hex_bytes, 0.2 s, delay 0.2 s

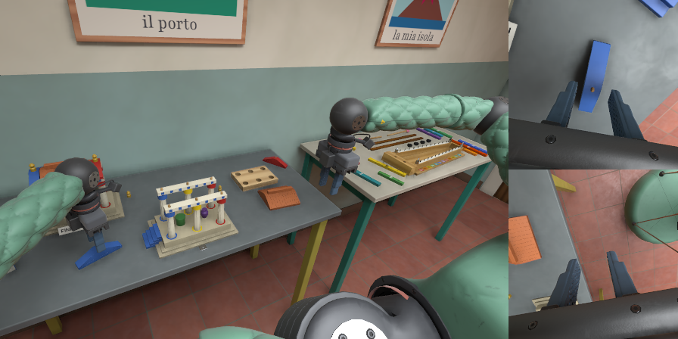R 252 440 647, 0 100 0, 48 0 -88, 36. L -365 598 531, 0 100 0, 74 0 -67, 41. Camera 651, 5 53 85, 100 -9 0

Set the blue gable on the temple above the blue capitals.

801800800800800800ACF7FE80388D800800800A02
